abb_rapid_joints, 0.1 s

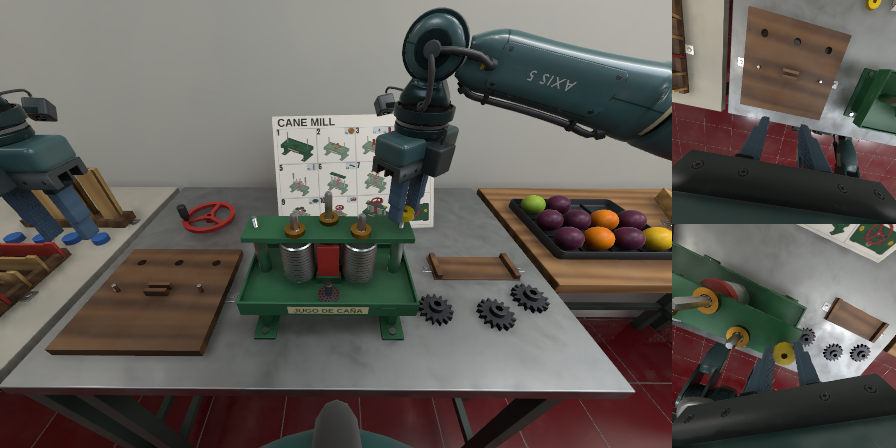R joints 106 30 -85 96 -75 101 -150, 446 -104 205, 1 0 -100, 61 -79 0, 27. L joints 125 72 -103 106 107 -106 35, 389 364 211, 0 -1 -100, -1 -100 1, 41. Torso joints 292. Base. Head 0 38. Camera 115 0 433, 79 0 -61, 0 -100 0
T_ROB_R: MoveAbsJ [106.5,30.3,-85.2,95.6,-74.6,101.2,-150.2], vmax, fine, tool0;
T_ROB_R: g_MoveTo 27.3;
T_ROB_L: MoveAbsJ [125.1,71.8,-103.2,106.5,106.9,-106.1,35.4], vmax, fine, tool0;
T_ROB_L: g_MoveTo 40.7;
Set_torso [291.8];
Set_base [0.0,0.0,0.0];
Set_head [0.1,37.8];

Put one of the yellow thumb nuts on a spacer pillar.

T_ROB_R: MoveAbsJ [106.1,30.3,-85.4,95.9,-74.8,100.9,-150.0], vmax, fine, tool0;
T_ROB_R: g_MoveTo 0.0;
T_ROB_L: MoveAbsJ [125.2,71.7,-103.1,106.4,106.9,-106.2,35.4], vmax, fine, tool0;
Set_head [0.0,37.8];
